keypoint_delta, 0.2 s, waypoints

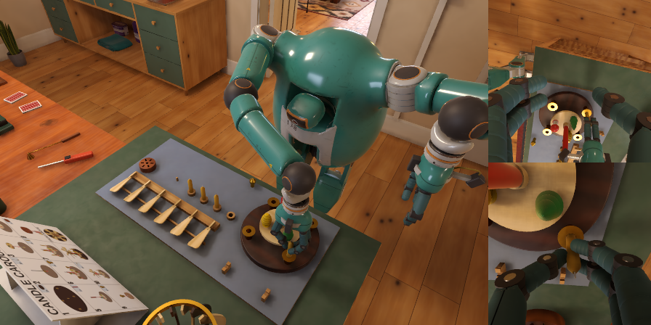R 122 739 454, 0 100 -9, 91 -4 -42, 1, tips 0 -10 145, 12 9 146, -12 8 146. L 357 544 426, 0 100 0, -43 0 -90, 50, tips 0 34 145, 12 -33 147, -12 -33 147. Base. Camera 850, 0 69 72, 100 0 0

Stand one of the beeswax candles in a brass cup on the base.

R500510500504499498496500502t500511495i500490496m500492497 L500500500498500496502500504t500500500i500499500m500499500 B500500500
